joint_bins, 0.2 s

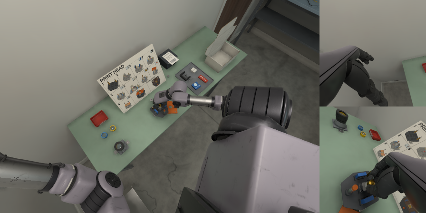R joints -30 32 113 37 -44 -14, 316 -363 946, -1 0 -100, 93 38 -1, 10, tips 14 33 124, 21 57 125, 5 59 125, -12 42 56, -28 40 52. L joints 49 -22 96 -23 -107 -2, 606 140 1349, 0 0 -100, -100 0 0, 96, tips 15 12 123, 26 -105 124, 5 -106 125, -16 -106 122, -40 -102 103. Torso joints 756. Base. Head -66 68. Camera 183 -52 1764, 15 -34 -93, -92 -40 0

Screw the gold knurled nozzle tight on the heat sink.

129 92 127 40 119 224 0 128 128 128 128 128 128 128 128 128 128 128 128 128 129 127 128 128 128 128 128 128 255 128 128 128 128 128 128 128 128 128 128 128 128 128 128 128 128 128 128 128 128 128
